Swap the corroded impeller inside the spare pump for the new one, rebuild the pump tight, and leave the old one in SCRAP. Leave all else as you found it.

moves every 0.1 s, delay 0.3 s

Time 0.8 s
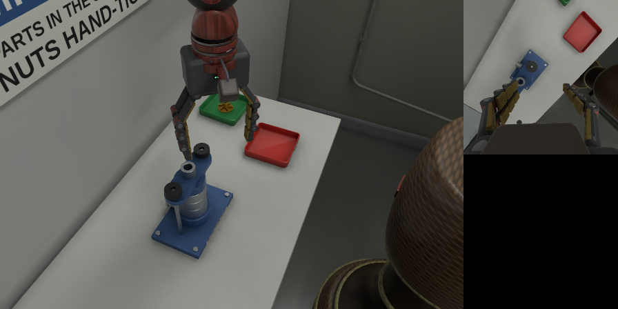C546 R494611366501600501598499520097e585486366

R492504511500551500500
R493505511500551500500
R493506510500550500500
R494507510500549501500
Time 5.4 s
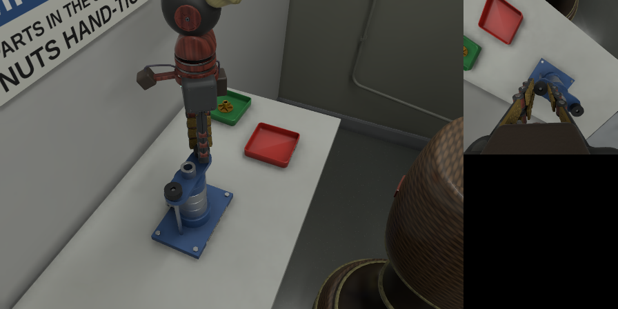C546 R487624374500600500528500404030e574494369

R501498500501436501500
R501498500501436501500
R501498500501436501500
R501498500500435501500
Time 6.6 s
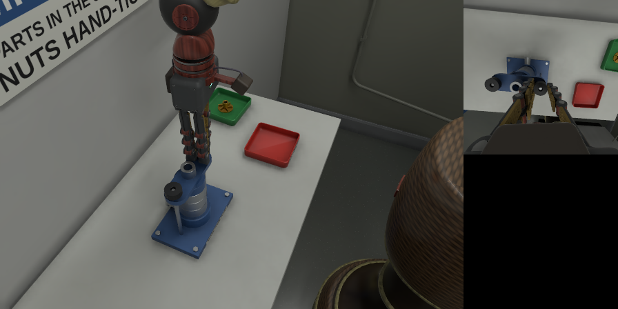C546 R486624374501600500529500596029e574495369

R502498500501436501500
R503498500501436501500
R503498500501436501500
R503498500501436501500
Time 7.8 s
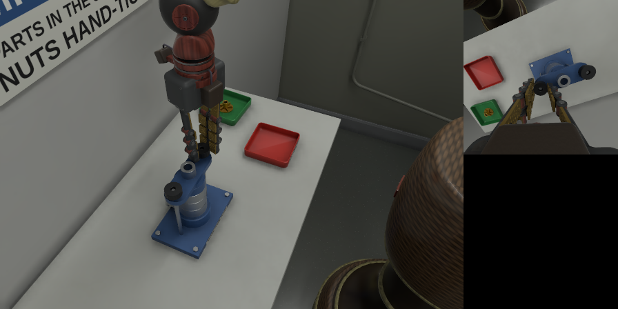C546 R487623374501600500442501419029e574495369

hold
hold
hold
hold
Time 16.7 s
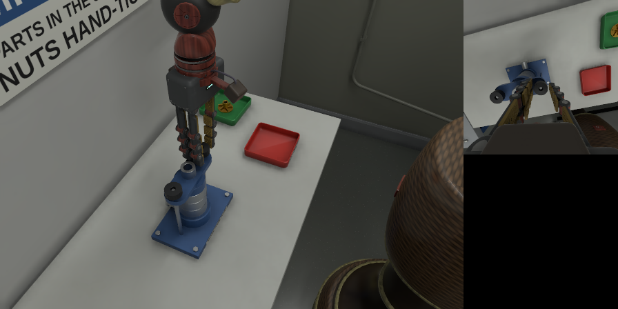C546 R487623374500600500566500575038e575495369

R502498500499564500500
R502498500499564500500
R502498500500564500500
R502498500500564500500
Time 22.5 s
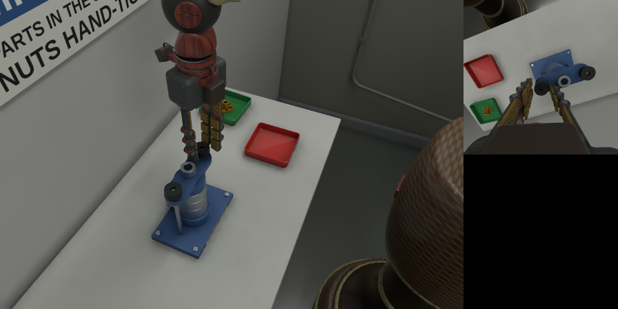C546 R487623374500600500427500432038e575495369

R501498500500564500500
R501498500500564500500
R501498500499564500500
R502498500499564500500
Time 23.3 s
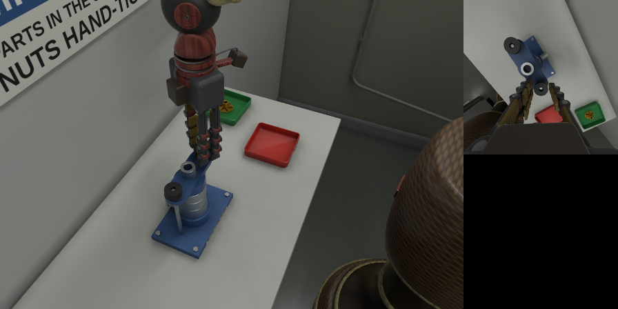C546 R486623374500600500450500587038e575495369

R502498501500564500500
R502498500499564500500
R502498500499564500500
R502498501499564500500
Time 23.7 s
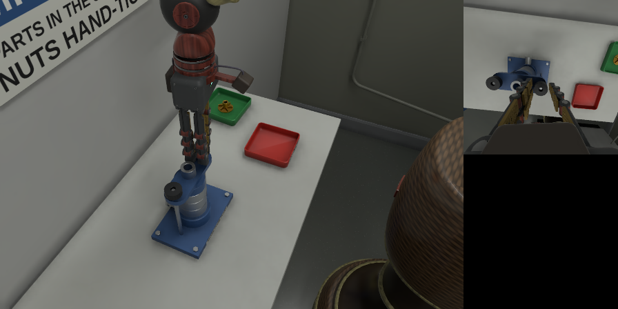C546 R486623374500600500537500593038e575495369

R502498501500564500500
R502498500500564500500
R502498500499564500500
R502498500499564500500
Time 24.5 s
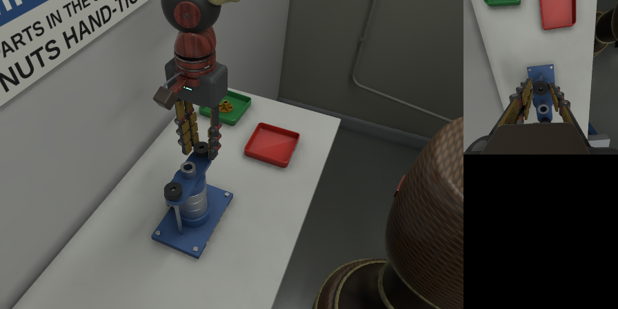C546 R487623374500600500582500443038e575495369

R501498500500516500500
R501498500500503500500
hold
hold
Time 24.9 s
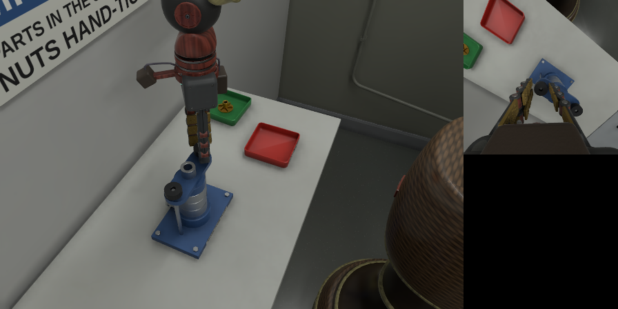C546 R487623374500600500519500402038e576495369

hold
hold
R502498501500496500500
R502498501500475501500
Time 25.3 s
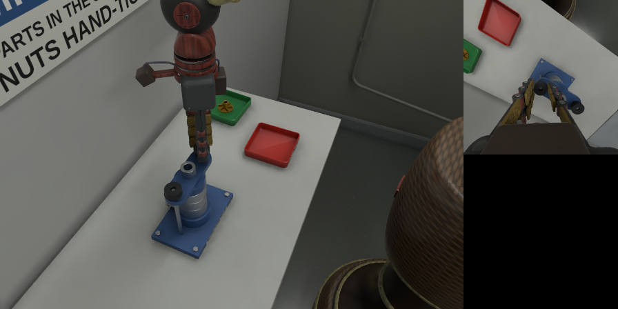C546 R487623374500600500516500401030e575495369

R501498501500452501500
R501498501500439500500
R501498501501436500500
R501498501501436501500
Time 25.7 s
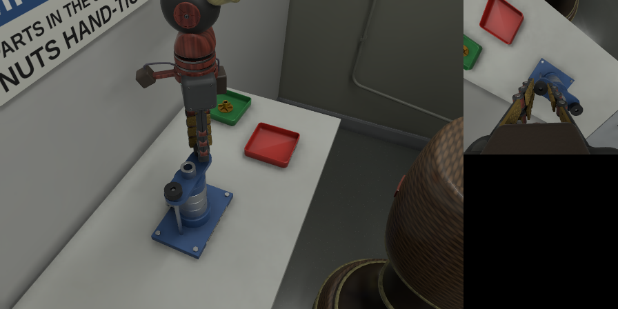C546 R487623374500600500528500404030e576495369

R501498500501436501500
R501498500500436501500
R501498500500435501500
R501498500500436501500
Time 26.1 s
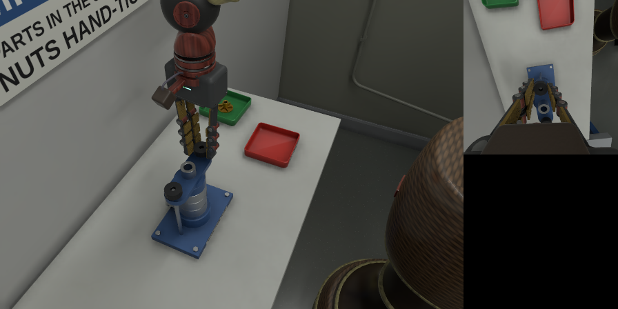C546 R487623374500600500592500460030e575495369

R501498500501436501500
R501498500500436501500
R501498500500436501500
R501498500500436501500
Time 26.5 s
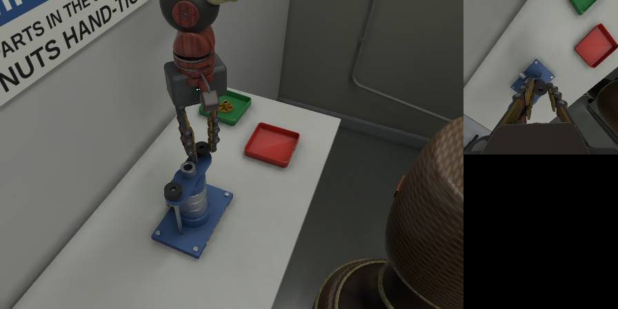C546 R486623374501600500588500547030e575495369

R502498500501436501500
R502498499501436500500
R502498500501436500500
R502498500501435500500
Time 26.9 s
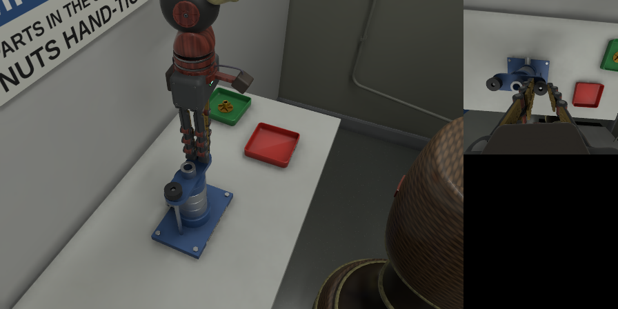C546 R486623374500600500518500598030e575495369

R502498500501435501500
R502498500501436501500
R502498500501436501500
R502498500501436501500
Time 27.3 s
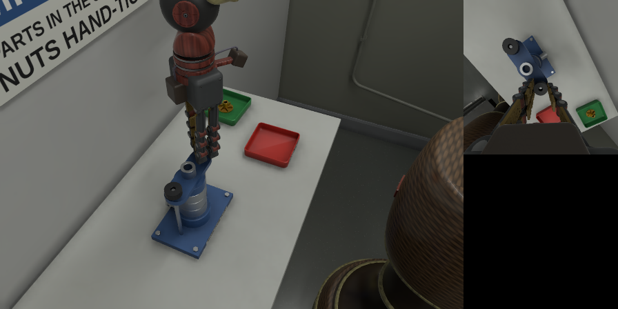C546 R486623374500600500434500575030e575495369

R502498500501436501500
R502498501500436501500
R502498501500436501500
R502498501500436501500
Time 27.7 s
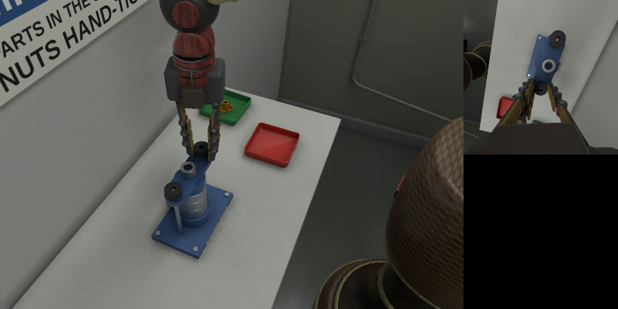C546 R486623374500600500400500506030e575495369

R502498501501440501514
R502498501501461501508
R502498501500484501500
R502498500500497500500
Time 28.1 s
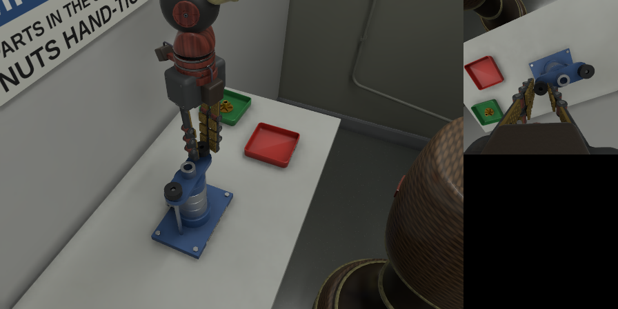C546 R487623374500600500441500419030e575495369

hold
hold
hold
hold
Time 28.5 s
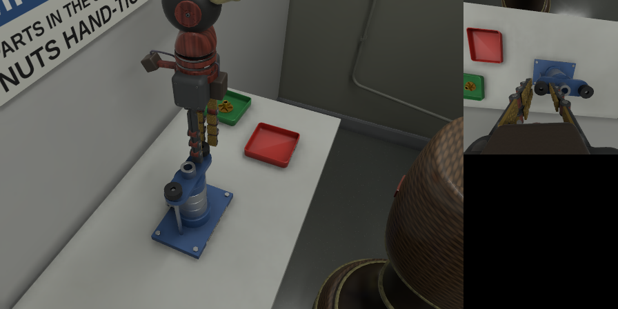C546 R487622374500600500473500404039e576495369

hold
R502498501499522500500
R501498501499544500500
R501498500500555500500
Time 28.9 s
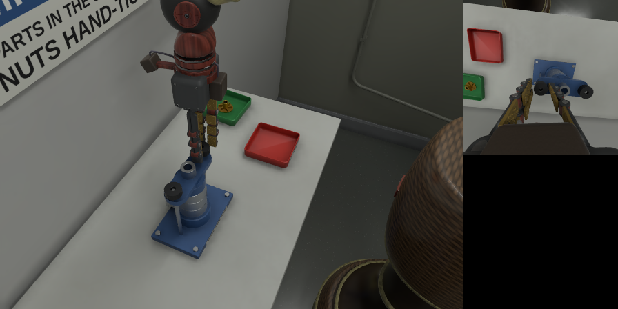C546 R487622374500600500473500404038e576495369

R501498500500555500500
R502498500500556500500
R502498500500556500500
R501499500500556500500
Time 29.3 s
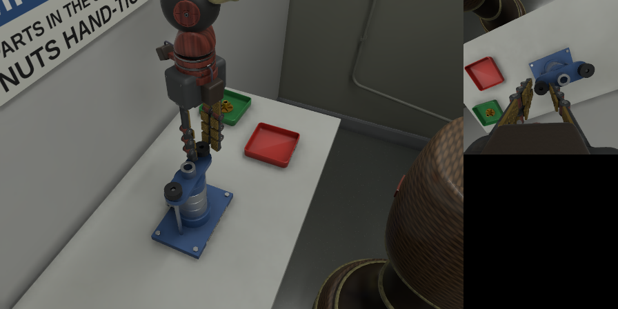C546 R487622374500600500425500434038e576495369

R501499500499556500500
R501498500499556500500
R501498500499556500500
R501498500500556500500
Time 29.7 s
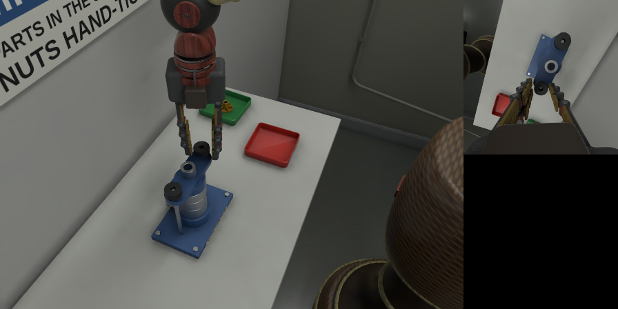C546 R487623374500600500400500507038e576495369

R502498501500552500486
R502498501500534500500
hold
hold
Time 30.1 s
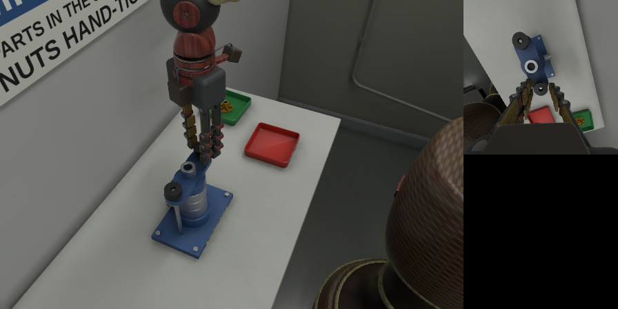C546 R486623374500600500427500569038e575495369

hold
hold
hold
hold
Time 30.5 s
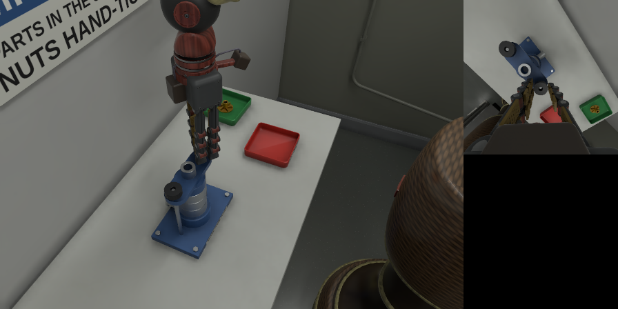C546 R487623374500600500451500587034e576495369

R501498500500497500500
R502498500500479500500
R502497500500458500500
R502497500500446500500
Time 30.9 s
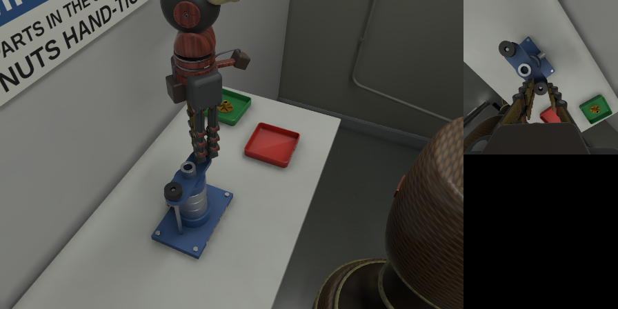C546 R487623374500600500451500587030e576495369

R502497500500444500500
R502497500500444501500
R502496500501444501500
R502496500501444501500
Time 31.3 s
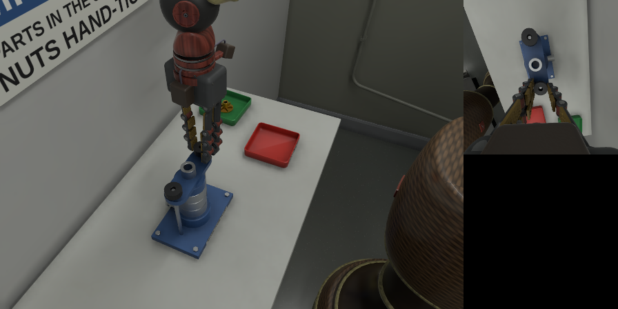C546 R486623374500600500411500546030e576495369

R503496500501444501500
R503495500500444501500
R503495500500444501500
R503495500500444501500
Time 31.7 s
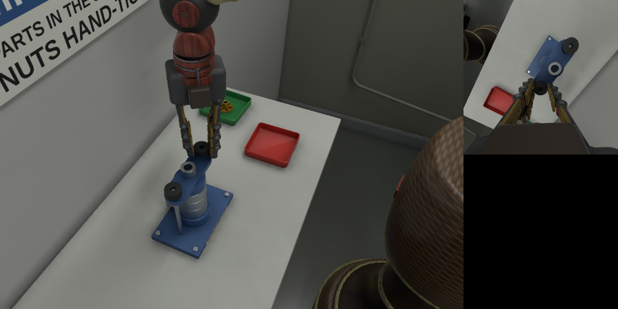C546 R486623374500600500405500470030e576495369

R503495500500448501500
R502496501500466501500
hold
R502499500500498499500
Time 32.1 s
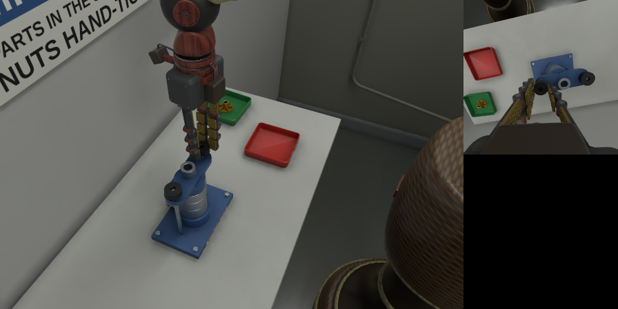C546 R487622374500600500454500411030e576495369

hold
hold
R502493501
R502486500500501500500
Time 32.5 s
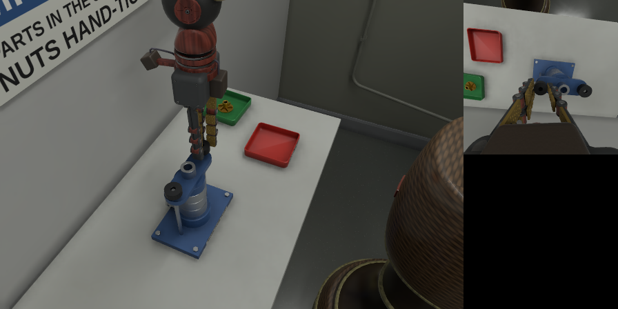C546 R487622374500600500473500404030e576495369

R505476497500507500500
R509472492500516500500
R516478483500531500500
R522489476500543500500
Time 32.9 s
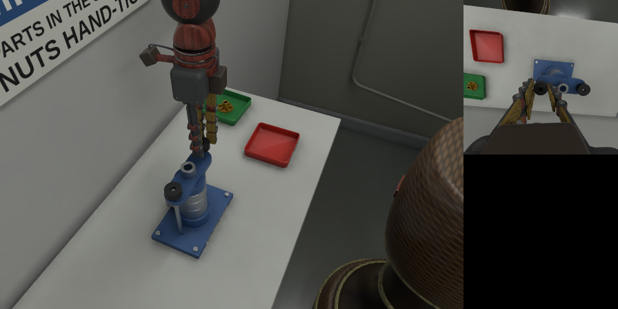C546 R487619374500600500472500404030e577494369

R526500472500551499500
R526504472499554499500
R525510474499555499500
R523515476499555500500
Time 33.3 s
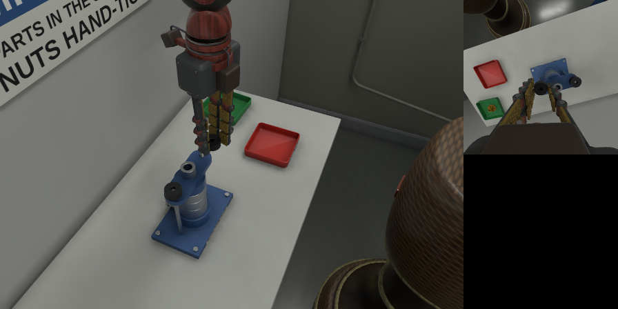C546 R493612366500600501431500427030e584489366

R521521478499556500500
R518525481499556500500
R514530486499555500500
R510533490499555500500
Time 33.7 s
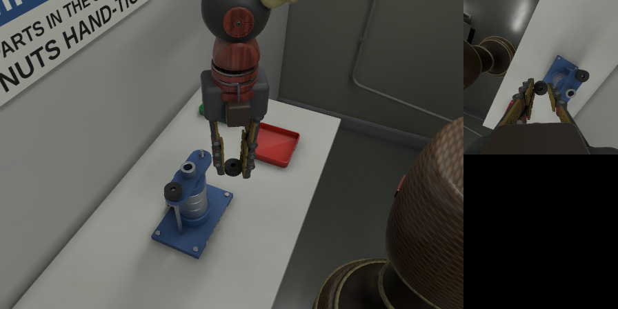C546 R503617356500600501400500496030e589487362

R507536494499555500500
R505535497499555500500
R503536499499552500500
R501535500499547500500
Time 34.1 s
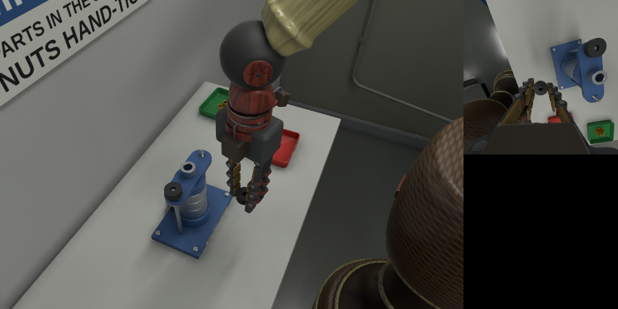C546 R507629350500600501420500560030e587490360

R502537501500534500500
R502535501500520501500
R502531500500508501500
R502525500
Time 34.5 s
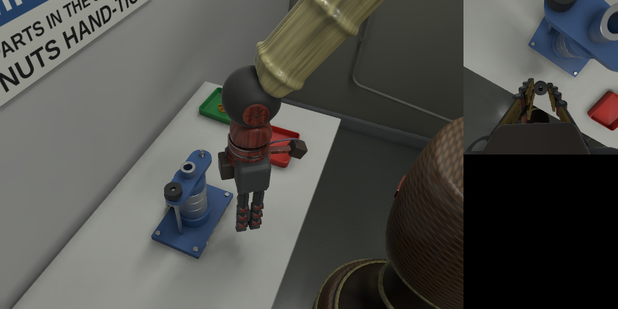C546 R508646349501600500486500599030e579497358

R501516500
R501510501500500501514
R501503500500500501513
R502500500500500500500
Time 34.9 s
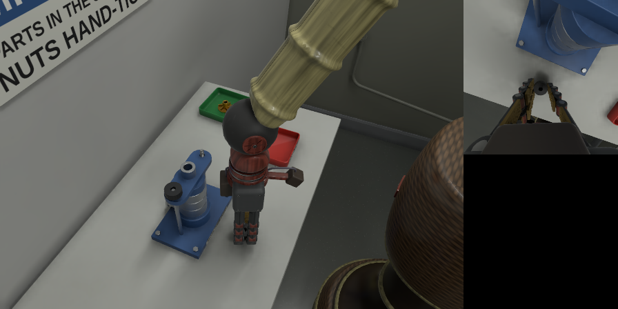C546 R508659349501600500498500600030e572504357

hold
hold
hold
hold
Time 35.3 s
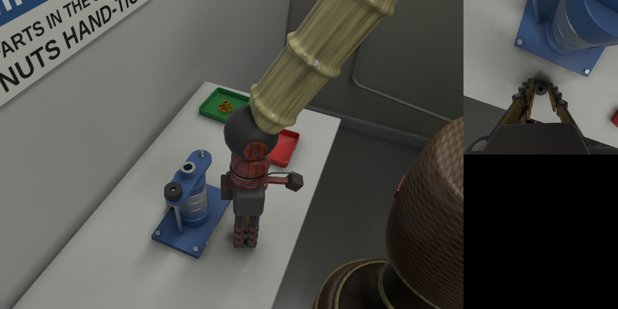C546 R508660349500600500498500600033e570506357

hold
R502493501
R502486501
R501474500500501500500
R501465500500504500500
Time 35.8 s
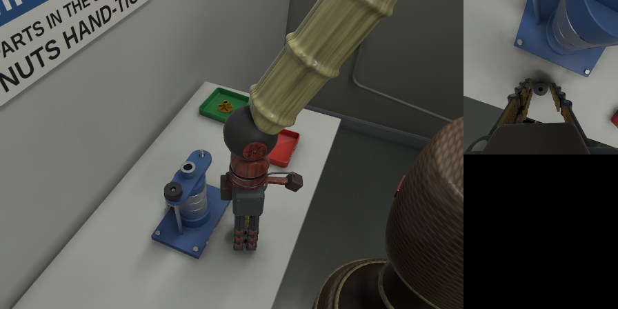C546 R508660349500600500498500600043e570506357

R501460500500516500500
R501460500500529500500
R501461500499541500500
R500461500499549499500
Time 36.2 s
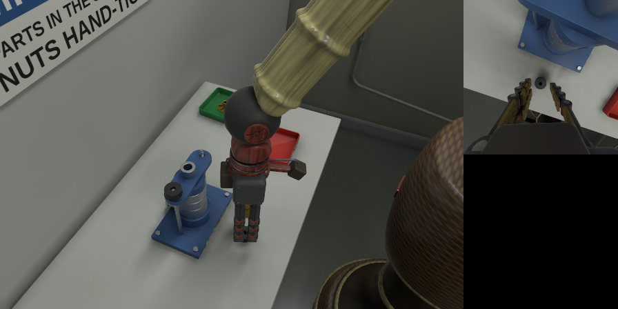C546 R508652349500600500500500600043e575501358

R498460500499553499500
R495461500500554499500
R490462500500555500500
R485465500500555499500
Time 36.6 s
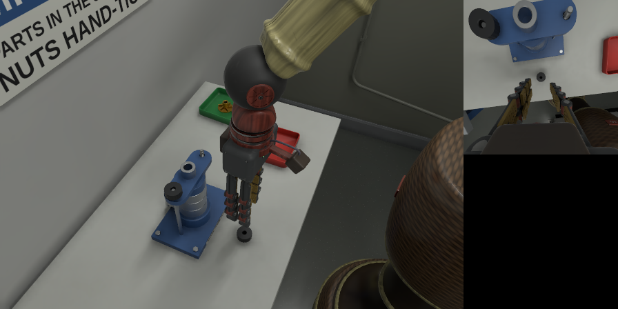C546 R508637349500600500550501587043e583493359

R479468500499554499500
R475473500499554499500
R470479501500554500500
R467484500500554500500
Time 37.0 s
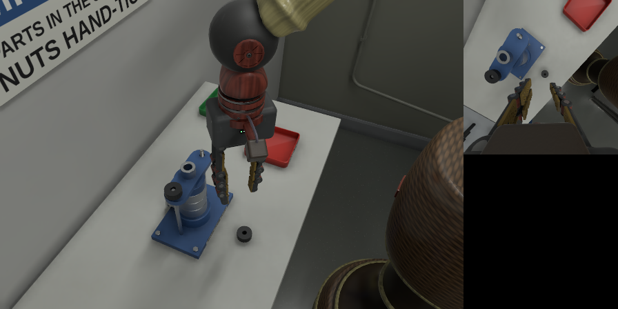C546 R503620349500600500598500518043e588489360

R466489500500554500500
R465494500500553500500
R468502500500548501500
R472510500500539501500
